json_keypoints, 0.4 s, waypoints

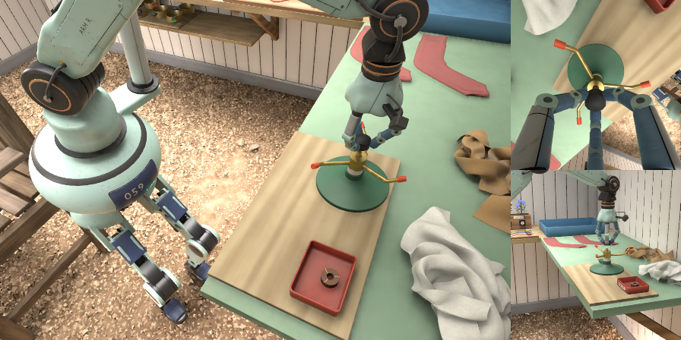R 519 257 966, 0 0 -100, -96 -28 0, 25, tips 0 -21 145, 17 10 145, -18 10 145. Base. Camera 656 -232 1417, -44 51 -74, 80 60 -6
{"arm": {"points": [519.6, 257.3, 1085.9, 540.8, 263.4, 965.8, 497.4, 251.0, 966.0], "thumb": [0.0, -21.1, 145.3], "index": [17.2, 9.6, 145.1], "middle": [-18.2, 10.0, 144.9]}, "base": [0.0, 0.0, 0.000]}

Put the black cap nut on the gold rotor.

{"arm": {"points": [518.6, 256.3, 1064.7, 533.6, 260.2, 944.8, 504.6, 252.2, 944.7], "thumb": [0.0, -5.0, 137.9], "index": [-3.6, -2.0, 132.4], "middle": [3.1, -1.6, 132.4]}}
